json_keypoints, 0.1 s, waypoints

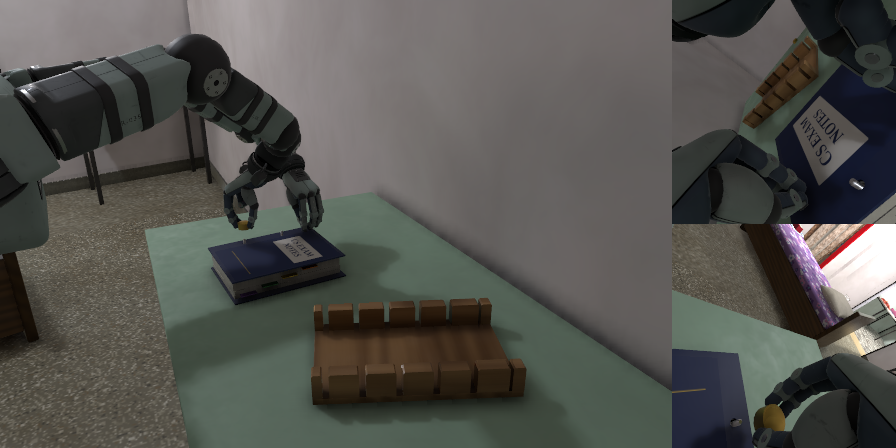R 461 112 86, -1 0 -100, -60 80 0, 17, tips 12 23 104, 20 51 105, 5 53 105, -8 36 47. L 581 77 65, 2 -20 -98, -8 98 -21, 0, tips 12 -34 104, 18 -42 106, 3 -41 105, -10 -42 102. Base. Camera 171 -893 488, 41 83 -37, 89 -46 -4
{"right": {"points": [462.2, 111.6, 205.9, 472.6, 97.2, 85.8, 450.4, 126.4, 86.0], "thumb": [12.4, 22.6, 104.2], "index": [19.8, 50.8, 105.3], "middle": [5.2, 52.8, 104.8], "ring": [-8.2, 35.8, 46.9]}, "left": {"points": [578.9, 101.1, 182.5, 580.1, 86.3, 63.0, 581.7, 66.8, 67.1], "thumb": [12.4, -34.4, 104.3], "index": [17.5, -42.4, 105.5], "middle": [3.4, -40.9, 104.9], "ring": [-10.4, -42.3, 102.4]}, "base": [0.0, 0.0, 0.000]}

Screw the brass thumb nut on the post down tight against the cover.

{"right": {"points": [459.3, 103.2, 199.0, 465.2, 94.2, 78.9, 451.5, 112.4, 79.1], "thumb": [13.6, 37.3, 100.2], "index": [18.8, 42.7, 102.5], "middle": [5.0, 46.5, 102.3], "ring": [-8.2, 35.4, 47.2]}, "left": {"points": [579.2, 102.2, 182.5, 580.4, 87.4, 63.0, 582.1, 67.9, 67.1], "thumb": [12.8, -39.1, 102.9], "index": [17.7, -38.2, 103.8], "middle": [3.5, -40.0, 104.2], "ring": [-10.4, -43.0, 102.4]}, "base": [-0.7, 0.3, 0.000]}
